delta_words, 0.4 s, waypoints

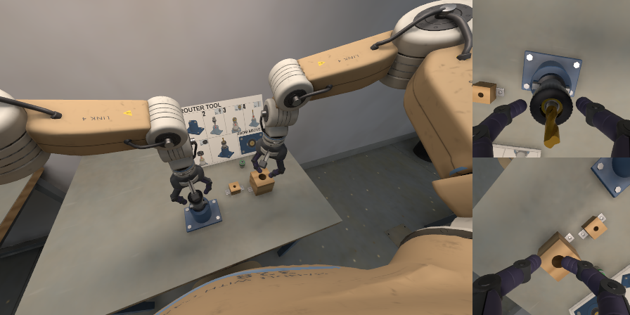R 102 442 327, 0 100 0, -88 0 48, 23, tips 0 -20 146, 0 20 147. L -137 479 254, 0 100 0, -87 0 -50, 58, tips 0 38 145, 0 -37 146. Base. Head -17 48. Camera 643, 0 75 67, 100 0 0

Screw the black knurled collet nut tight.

R right 0 close 1i500500500 L right 0 ccw 47 close 9t500496501i500505500 B500500500
